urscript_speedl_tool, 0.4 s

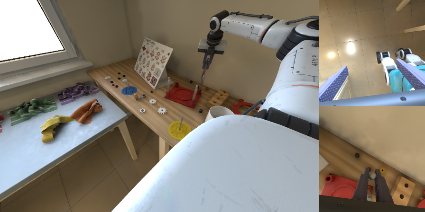R 299 283 679, 16 91 37, 93 -1 -38, 15. L -323 157 -146, 0 100 0, 70 0 72, 128. Base. Head -46 43. Camera 465, 0 68 73, 100 0 0

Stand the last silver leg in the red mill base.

speedl(in_tool([-0.039, -0.237, -0.012, 0.05, 0.00, -0.12]), a=5) # right
rq_move(255) # right
speedl(in_tool([0.000, 0.000, 0.000, 0.00, 0.00, 0.00]), a=5) # left
rq_move(0) # left
set_base([0.000, 0.000, 0.000])
set_head([0.00, 0.00])
